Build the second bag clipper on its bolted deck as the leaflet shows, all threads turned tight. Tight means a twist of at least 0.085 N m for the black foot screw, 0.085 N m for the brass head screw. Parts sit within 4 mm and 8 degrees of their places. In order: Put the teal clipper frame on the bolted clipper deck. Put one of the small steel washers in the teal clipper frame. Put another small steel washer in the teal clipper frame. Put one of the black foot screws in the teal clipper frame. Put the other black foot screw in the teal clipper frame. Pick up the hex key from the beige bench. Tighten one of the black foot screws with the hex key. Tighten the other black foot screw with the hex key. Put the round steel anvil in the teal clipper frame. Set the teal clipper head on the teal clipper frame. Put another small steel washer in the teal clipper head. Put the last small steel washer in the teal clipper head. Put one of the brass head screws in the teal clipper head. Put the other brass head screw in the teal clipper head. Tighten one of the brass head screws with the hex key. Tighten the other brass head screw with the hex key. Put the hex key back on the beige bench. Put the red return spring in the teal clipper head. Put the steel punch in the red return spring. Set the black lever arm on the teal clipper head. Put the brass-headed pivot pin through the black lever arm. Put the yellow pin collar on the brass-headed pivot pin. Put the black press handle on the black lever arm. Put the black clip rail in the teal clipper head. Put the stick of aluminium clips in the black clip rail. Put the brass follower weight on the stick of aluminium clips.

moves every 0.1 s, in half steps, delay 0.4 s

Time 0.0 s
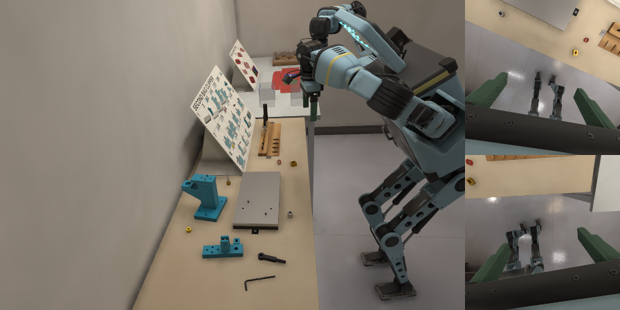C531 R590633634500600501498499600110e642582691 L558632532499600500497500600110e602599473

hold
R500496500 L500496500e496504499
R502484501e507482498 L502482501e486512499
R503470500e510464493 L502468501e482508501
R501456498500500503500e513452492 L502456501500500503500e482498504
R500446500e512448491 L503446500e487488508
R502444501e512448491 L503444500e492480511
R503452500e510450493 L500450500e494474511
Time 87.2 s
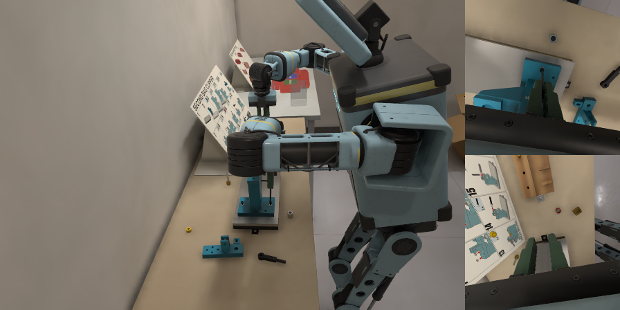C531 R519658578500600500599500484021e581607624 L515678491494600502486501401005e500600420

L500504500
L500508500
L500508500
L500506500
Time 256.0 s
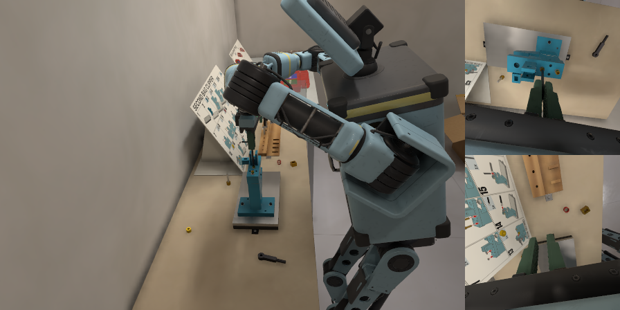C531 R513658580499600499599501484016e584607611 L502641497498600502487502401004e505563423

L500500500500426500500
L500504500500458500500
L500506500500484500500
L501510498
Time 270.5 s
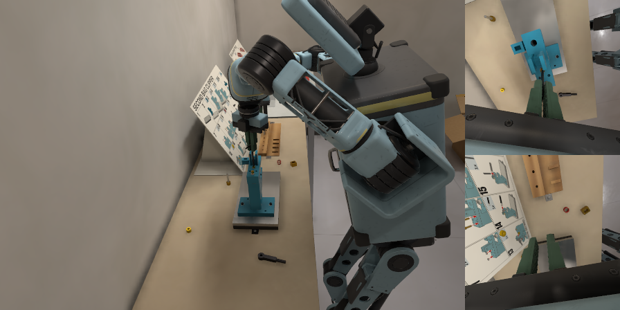C531 R513658580499600499599501484016e584607611 L502643498498600501578502438004e514553429

L500502500500606500500
L500502500500606500500e477530487
L500502500500606497500
L500502500498606499500
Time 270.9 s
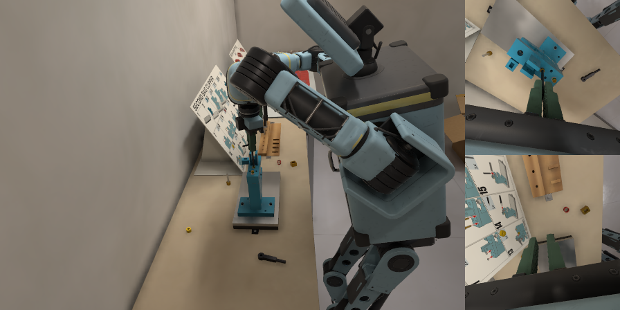C531 R513658580499600499599501484016e584608611 L502643498497600501530502405004e508559426

L500502500500604500500
L500502500501604498500
L500502500501606498500e484528491
L500502500500606500500
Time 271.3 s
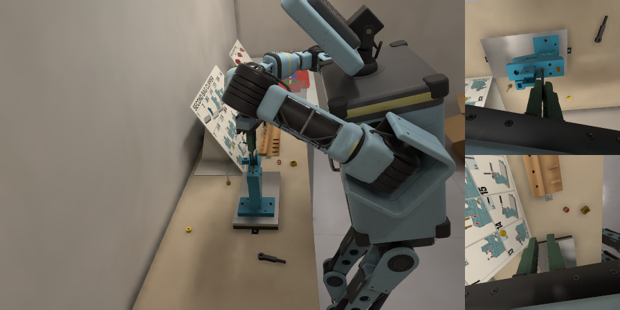C531 R513658580499600499599501484016e584607611 L502643498497600502453501412004e503565423

L501502498500606500500
L500502500500604500500
L500502500500604500500
L500502500500604500500e491522498
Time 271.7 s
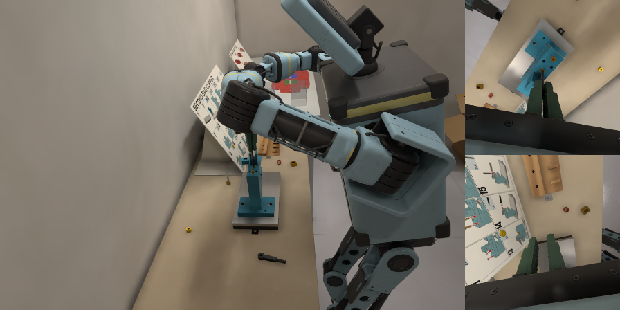C531 R513658580499600499599501484016e584607611 L502643498499600503402500479004e499572421

L500502500500606500500
L500502500498606499500
L500502500498604499500
L500502500500604500500e494518501
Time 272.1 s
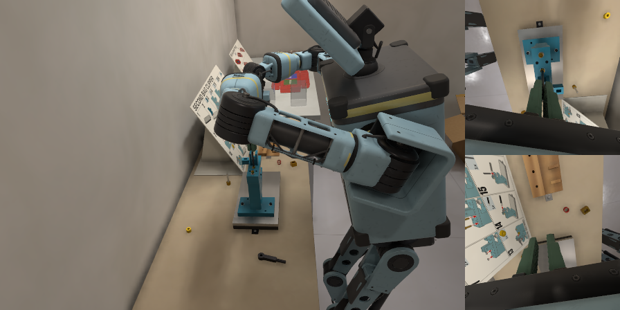C531 R513658580499600499599501484016e584607611 L502643497499600503416498554004e496578420

L501502498500604500500
L501502498500604500500
L500502500498606499500
L500502500498606499500e498516503
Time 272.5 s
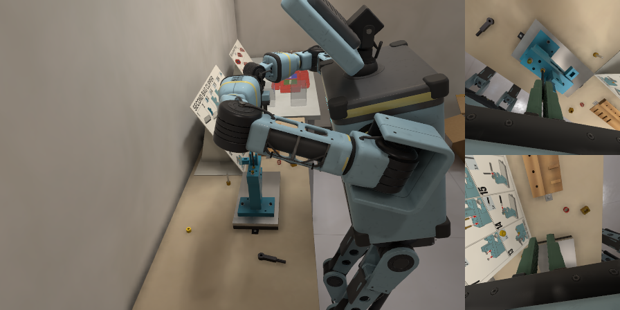C531 R513658580499600499599501484016e584607611 L502643497500600502478498598004e495583420

L500502500500602500500
L500502500500586500500
L500502500498566499500
L500496500498538499500
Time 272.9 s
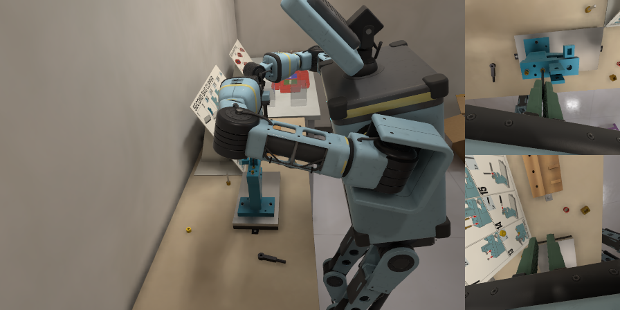C531 R513658580499600499599501484016e584607611 L502643497500600501554499584004e494587420

L501488498500508500500
L501488498500460500500
L501494498500418500500e504480498
L500500500500400500500
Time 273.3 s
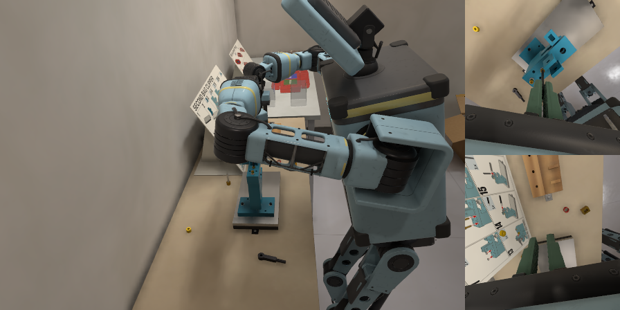C531 R513658580499600499599501484016e584607611 L502643497500600501591500540004e493589421

L499500502500400500500
L500500500500398500500
L500500500500398500500
L500500500500398500500e505476496
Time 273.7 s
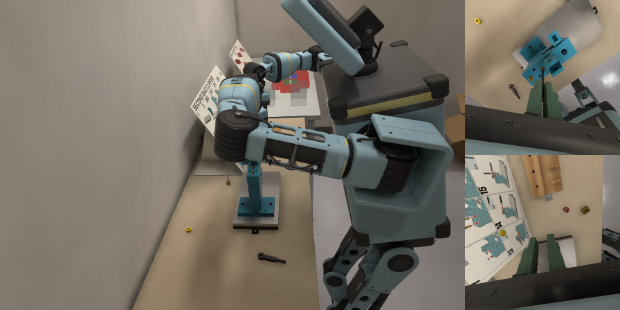C531 R513658580499600500599501484016e584607611 L502641497500600501587500550004e494587420

L500500500500398500500
L500500500500398500500
L500498500500400500500
L500500500500410500500
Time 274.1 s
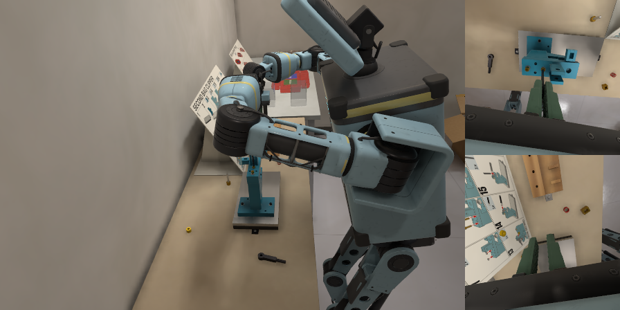C531 R513658580499600499599501484016e584607611 L502641497500600501520499598004e494584420

L500500500502426501500
L500504500500458500500
L500506500501486498500
L500510500
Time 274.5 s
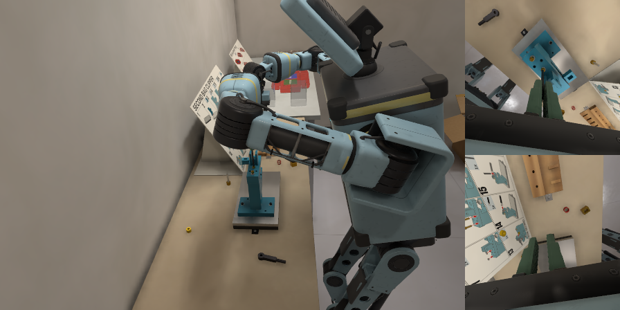C531 R513658580499600499599501484016e584608611 L502641497500600502447499585004e496579420

L500508500500500500500
L500506500
hold
hold
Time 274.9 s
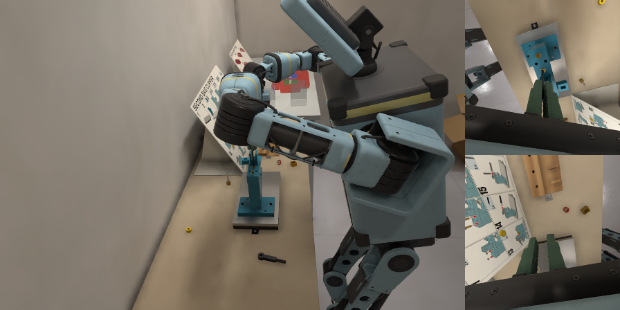C531 R513658580499600499599501484016e584608611 L502642497500600503421499562004e496578420

L500502500500540500500e500502500
L500502500500578500500
L500502500500594500500
L500502500500594500500
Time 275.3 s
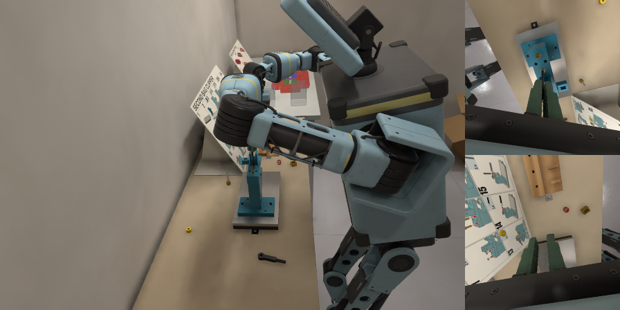C531 R513658580499600499599501484016e584608611 L502643497500600503421498562004e496578420

L500502500500596500500
L500502500500590500500
L500502500500556500500e497506500
L500502500500522500500
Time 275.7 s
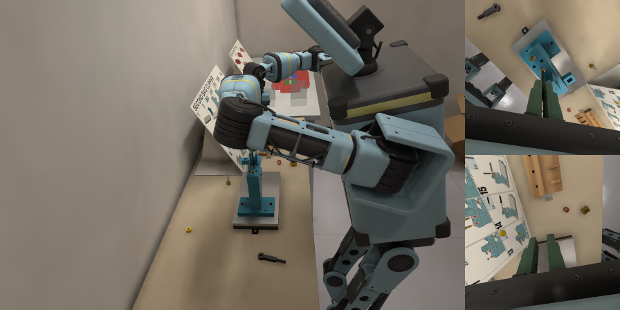C531 R513658580499600499599501484016e584607611 L502643497500600502456498590004e495581420

hold
hold
L500502500502486501500
L500500500502472501500
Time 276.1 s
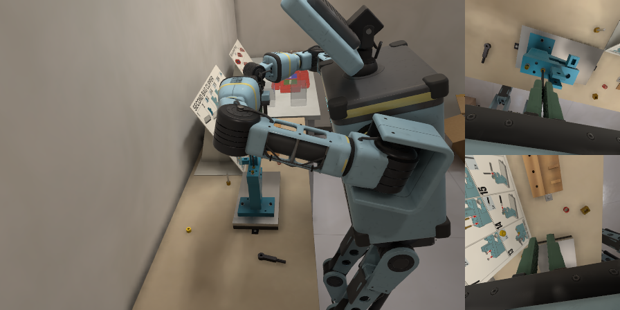C531 R513658580499600500599501484016e584607611 L502643497501600501513498599005e494584420

L500492500500478500500
L500484500
L500484500500498500500
hold
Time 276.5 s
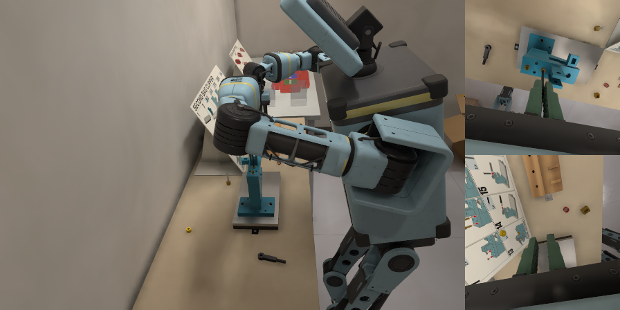C531 R513658580499600500599501484016e584608611 L502643497501600501513499599005e494584420

hold
hold
L500492500500488500500
L500484497500470500500
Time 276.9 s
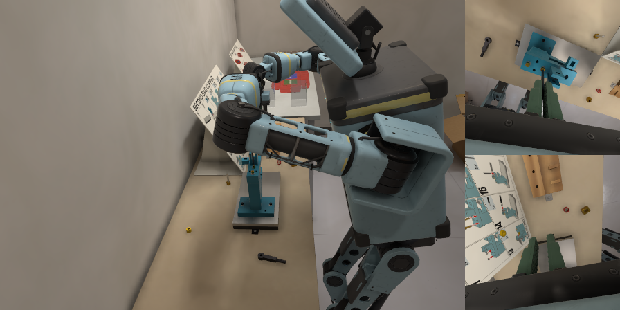C531 R513658580499600499599501484016e584608611 L502641497501600502501498600005e495582420

L499486494500440500500
L499492492500412500500
L499494492497398500500e510470493
L499494492497394500500
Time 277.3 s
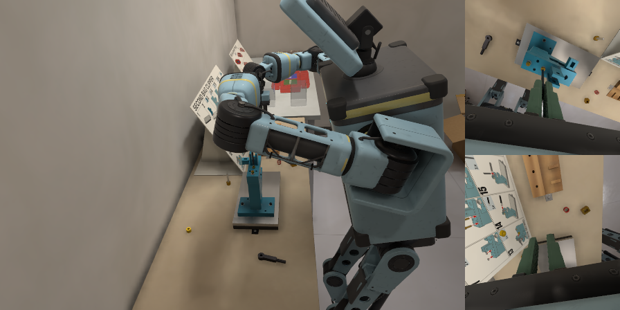C531 R513658580499600499599501484016e584608611 L502640497500600502494498600004e495582420

L499494492500394500500
L497496490500394500500
L497494490499396502500e516462492
L499494492499396502500
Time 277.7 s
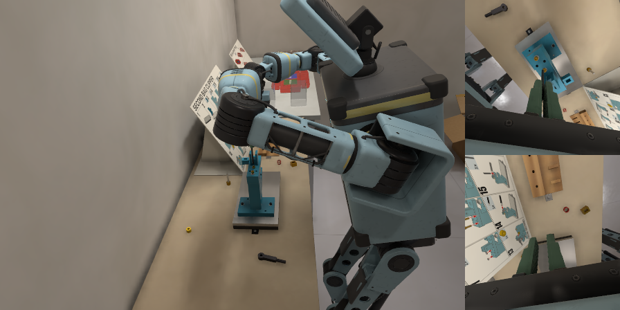C531 R513658580499600500599501484016e584608611 L502638495500600501435499576004e496577418

L499492492500394500500
L499494492500394500500
L497494490500394500500
L499494492499396502500e523464503
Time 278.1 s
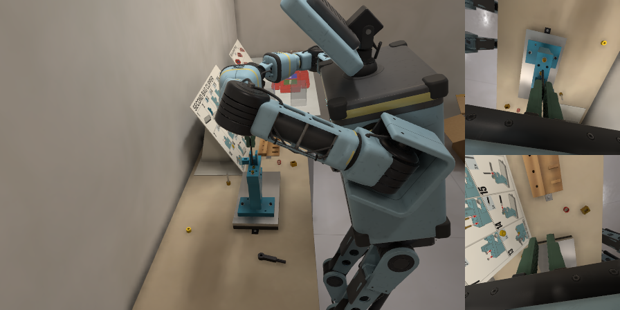C531 R513658580499600499599501484016e584607611 L502637494500600502401499517004e499570417

L499494492499396502500
L500496493502396501500
L499500492500394500500e526464505
L498498493500398500500
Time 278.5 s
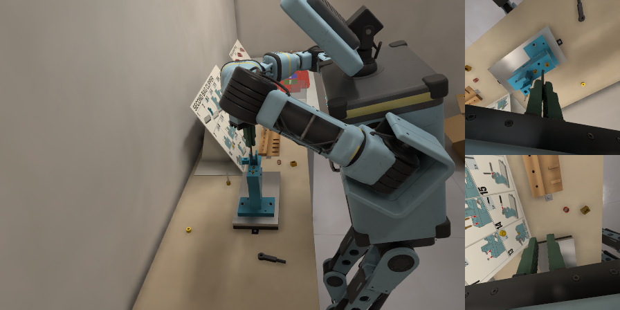C531 R513658580499600499599501484016e584607611 L501635492499600502425501434004e503564416

L498502493499408502500
L500508493499426502500
L499520494500458500500
L498528496502486501500
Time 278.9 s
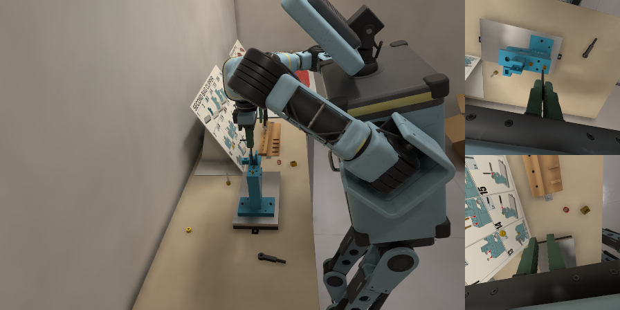C531 R513658580499600499599501484016e584607611 L501635490499600502483501401004e508556417

L500522497
L500508500500500500500
hold
hold
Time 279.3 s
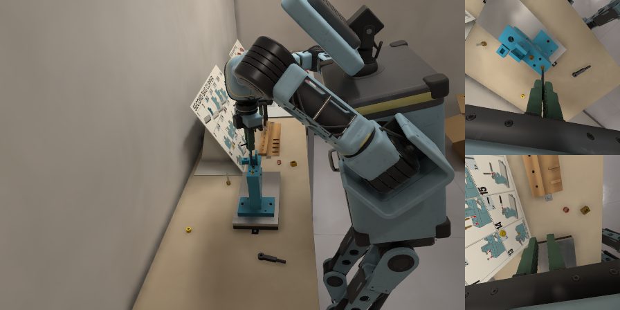C531 R513658580499600499599501484016e584607611 L501638489498600501536502407004e512551419

L500502500
L500504500
L500508500
L500508500
L500508500
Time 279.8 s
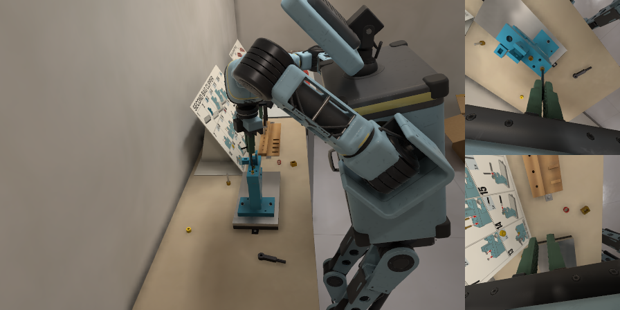C531 R513658580499600499599501484016e584607611 L501639489498600501536502407004e512552419

L500508500
hold
L500502500
hold
